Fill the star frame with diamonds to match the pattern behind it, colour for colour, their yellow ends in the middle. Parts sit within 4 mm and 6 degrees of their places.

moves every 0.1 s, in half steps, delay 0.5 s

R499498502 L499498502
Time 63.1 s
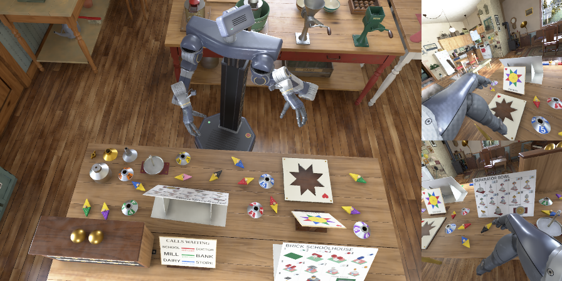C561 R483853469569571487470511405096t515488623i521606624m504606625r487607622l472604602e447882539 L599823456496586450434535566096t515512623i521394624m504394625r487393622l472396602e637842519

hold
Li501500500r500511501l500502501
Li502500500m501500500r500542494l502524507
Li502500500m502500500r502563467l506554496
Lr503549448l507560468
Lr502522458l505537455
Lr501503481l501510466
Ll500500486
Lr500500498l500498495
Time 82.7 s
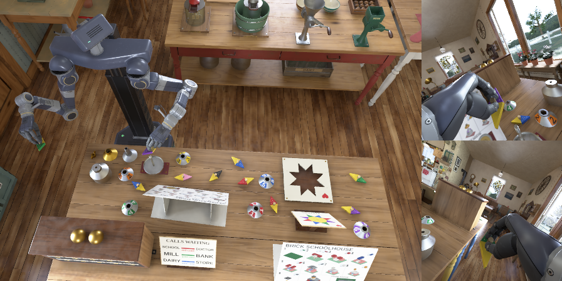C561 R266848444531580449505445416006t515536624i524556625m506559625r490542556l478541551e271888519 L416847433453581464535554576006t515465624i524447625m506443625r490457556l478458551e463857537

Lt499493498i500502499 B499532500
Lm500505498 B499536500
Lr499500500 B498539500
B498542500
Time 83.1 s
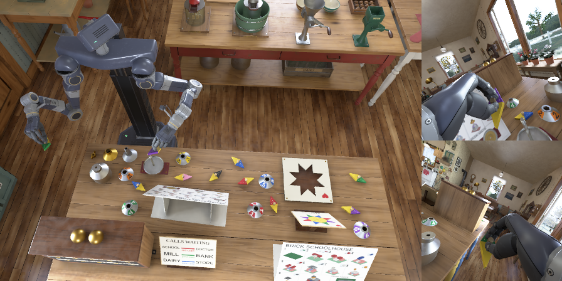C561 R274847444531580449505445417006t515536624i524556625m506559625r490542556l478541551e279888519 L424847433453581464535554576006t515466624i524447625m506443625r490457556l478458551e471857537

B498545500
B498548500
B498550500
B498553500
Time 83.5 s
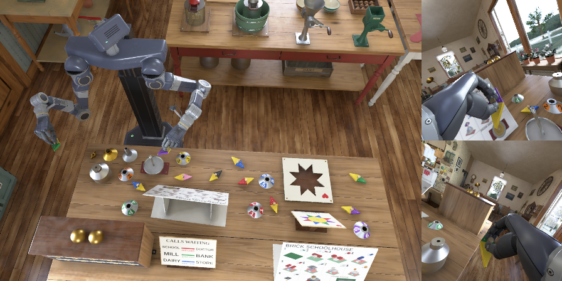C561 R288848443531580449505445416006t515536624i524556625m506559625r490542556l478541551e293888519 L438847432453581464535554576006t515466624i524447625m506443625r490457556l478458551e485857536

B498555500
B497558500
Lt501492498l500500501 B497560500
B497562500
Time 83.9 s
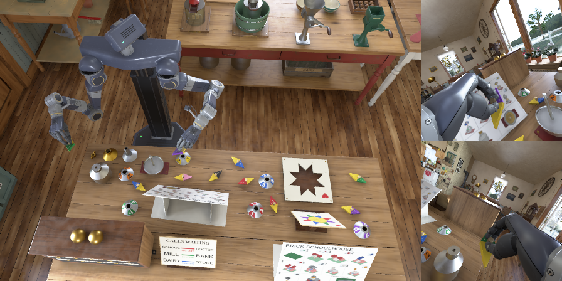C561 R308848443531580449505445417006t515536624i524556625m506559625r490542556l478541551e313888518 L458847432453581464535554576006t515466624i524447625m506442625r490457556l478458551e505857536

B497563500
B497565500
B497567500
B497568500
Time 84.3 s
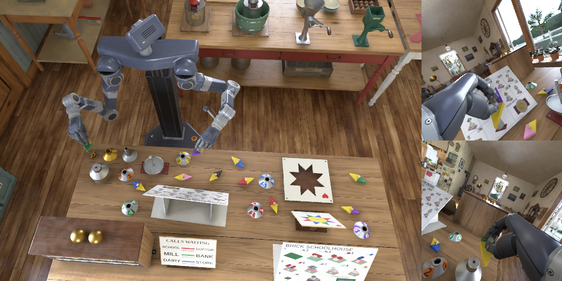C561 R333848442531580449505445416006t515536624i524556625m506559625r490542556l478541551e338888518 L483847431453581464535554576006t515466624i524447625m506442625r490457556l478458551e530857535

B498569500
Rt501510497m500493497r500501499 B498569500
B497570500
B497571500
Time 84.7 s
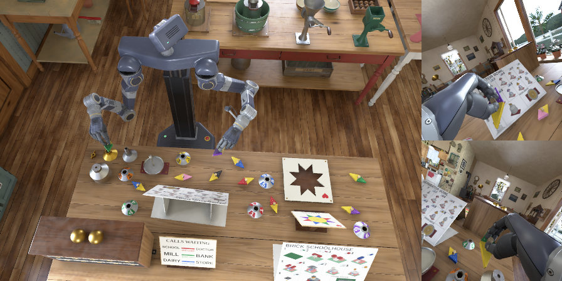C561 R361847441531580449505445416006t515536624i524556625m506559625r490542556l478541551e366888517 L512847430453581464535554576006t516466624i524447625m506442625r490457556l478458551e558857534

B497571500
B497571500
B497571500
L499498502 B497570500
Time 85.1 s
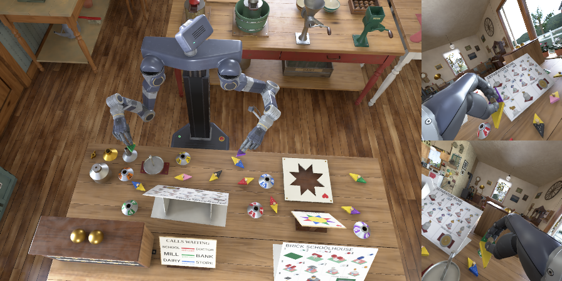C561 R392847440531580449505445417006t515536624i524556625m506559625r490542556l478541551e397888516 L543847429453581464535554576006t516466624i524447625m506442625r490457556l478458551e589857533

B497569500
B497569500
B497568499
B497567499
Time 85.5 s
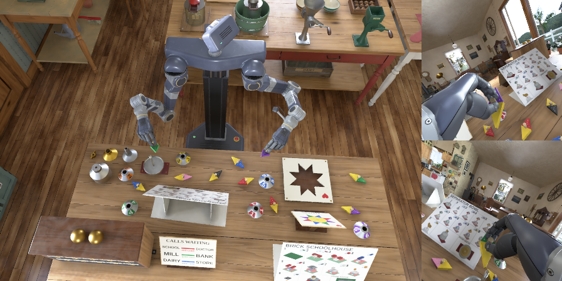C561 R424847439531580449505445417007t515536624i524556625m507559625r490543556l478541551e429888515 L574847428453581464535554576006t516466624i524447625m506442625r490457556l478458551e621857532

B497565500
B497564501
B497562500
B498560500
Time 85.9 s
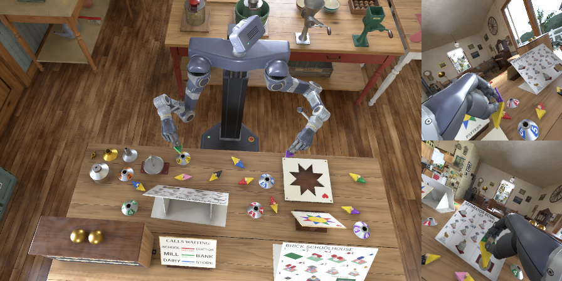C561 R455847438531580449505445416007t515536624i524556625m507559625r490543556l478541551e460888514 L606847427453581464535554576006t516466624i524447625m506442625r490457556l478458551e652857531

B498558500
B498556500
B497553500
B497551500
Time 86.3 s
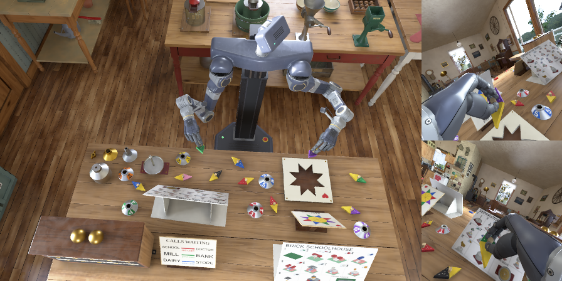C561 R485847437531580449505445416007t515536624i524556625m507559625r490543556l478541551e490888513 L635847426453581464535554576006t516466624i524447625m506442625r490457556l478458551e682857530

B498548500
B498545500
B498542500
B499539500
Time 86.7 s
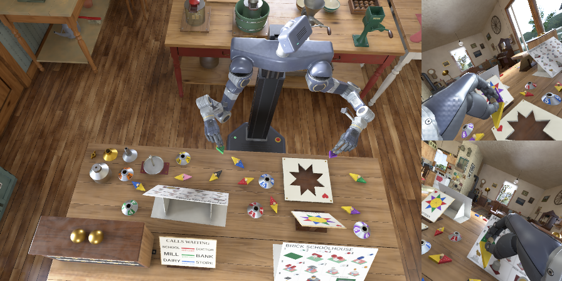C561 R511847436531580449505445416007t515536624i524556625m507559625r490543556l478541551e516888512 L661847425453581464535554576006t516466624i524447625m506442625r490457556l478458551e708857529

B499536500
B498533500
B498529500
B499526500
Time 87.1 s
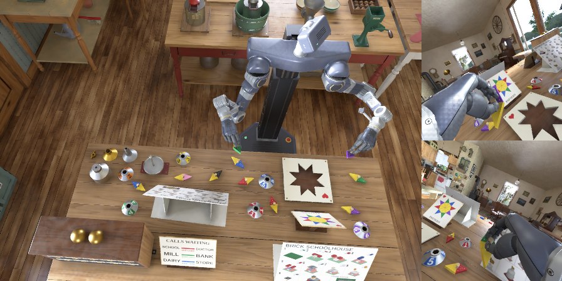C561 R533847436531580449505445417007t515536624i524556625m507559625r490543556l478541551e538888512 L683847425453581464535554576006t516466624i524447625m506442625r490457556l478458551e730857529

B499522500
B499519500
B500515500
B500511500
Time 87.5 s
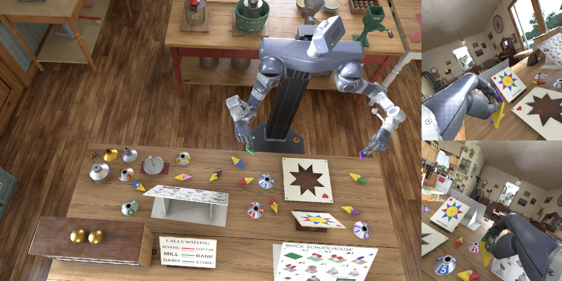C561 R549847435531580449505445416007t515536624i524556625m507559625r490543556l478541551e554888511 L700847424453581464535554576006t516466624i524447625m506442625r490457556l478458551e746857528

B500507500
B500504500
hold
hold
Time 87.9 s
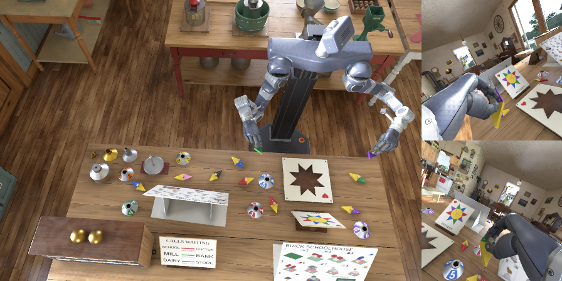C561 R560847435531580449505445416007t515536624i524556625m507559625r490543556l478541551e564888511 L710847424453581464535554576006t516466624i524447625m506442625r490457556l478458551e756857528

hold
hold
hold
R523510492502500501500
